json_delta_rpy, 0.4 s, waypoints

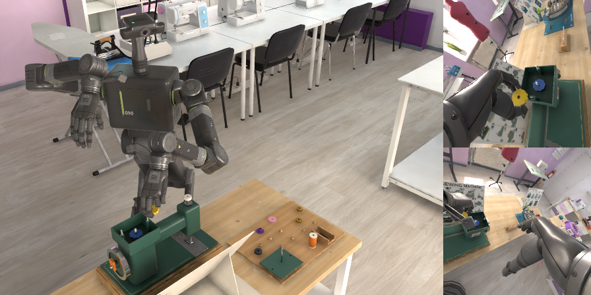R 505 9 536, 0 0 -100, 100 0 0, 96, tips 15 -12 123, 21 106 124, 4 106 125, -13 107 122, -28 104 102. L 591 210 326, -1 -3 -100, -100 1 1, 37, tips 15 -20 124, 23 -72 125, 6 -72 125, -10 -43 56, -22 -42 51. Base. Camera 1712 638 1280, -84 -15 -52, -17 99 -1

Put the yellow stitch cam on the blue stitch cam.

{"right": {"position": {"x": 0.0, "y": -0.7, "z": 0.0}, "rotation": {"roll": 0.1, "pitch": 0.0, "yaw": 0.0}, "thumb": {"thumb_x": -0.1, "thumb_y": 0.0, "thumb_z": 0.0}}, "left": {"position": {"x": 35.2, "y": -50.0, "z": -30.8}, "rotation": {"roll": 1.4, "pitch": -0.7, "yaw": 0.5}, "grip": 0.23, "thumb": {"thumb_x": 1.2, "thumb_y": -14.5, "thumb_z": -2.9}, "index": {"index_x": -0.8, "index_y": 7.4, "index_z": -1.6}, "middle": {"middle_x": 0.7, "middle_y": 7.6, "middle_z": -2.0}, "ring": {"ring_x": -0.2, "ring_y": -0.3, "ring_z": -0.3}, "little": {"little_x": 0.4, "little_y": 0.0, "little_z": -0.1}}, "base": {"forward": 0.0, "left": 0.1, "turn_left": 0.0}}
